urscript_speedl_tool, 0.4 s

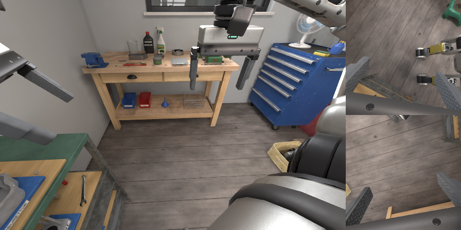R 111 143 293, 0 100 0, -100 0 0, 110. L -211 141 175, 47 87 17, 34 0 -94, 110. Base. Head -33 40. Camera 451, 0 64 77, 100 0 0

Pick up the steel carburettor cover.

speedl(in_tool([-0.001, 0.002, 0.000, 0.00, 0.00, 0.00]), a=5) # right
rq_move(0) # right
speedl(in_tool([0.000, 0.000, 0.000, 0.00, 0.00, 0.00]), a=5) # left
rq_move(0) # left
set_base([0.000, 0.000, 0.553])
set_head([0.00, 0.00])
